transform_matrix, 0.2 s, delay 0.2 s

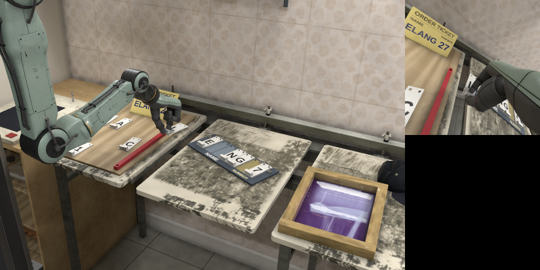R 403 326 94, 6 5 -100, 79 61 8, 0, tips 20 42 148, 22 69 150, 8 54 77, -14 51 68. Base. Camera 294 -1087 800, 15 87 -46, 99 -16 1
matrix: -0.610 0.790 0.060 0.403 0.792 0.608 0.052 0.326 0.005 0.079 -0.997 0.094; gripper: 0.000; thumb: 0.020 0.042 0.148; index: 0.022 0.069 0.150; middle: 0.008 0.054 0.077; ring: -0.014 0.051 0.068
base: 0.000 0.000 0.000

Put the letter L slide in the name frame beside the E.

matrix: -0.519 0.851 0.085 0.495 0.855 0.517 0.043 0.302 -0.007 0.095 -0.995 0.080; thumb: 0.020 0.049 0.146; index: 0.022 0.062 0.148
